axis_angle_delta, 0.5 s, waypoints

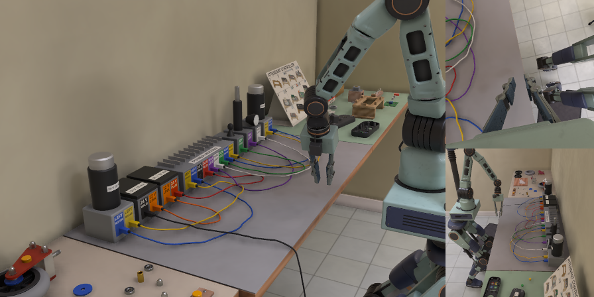R 318 -33 88, 3 -37 -93, -100 -6 0, 25. Base. Camera -121 1290 661, 49 -81 -33, -86 -50 -3

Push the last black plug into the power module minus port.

position: 0.6 14.0 0.4; rotation: 0.00 0.00 -1.00 34.7
base: 0.0 0.0 0.0
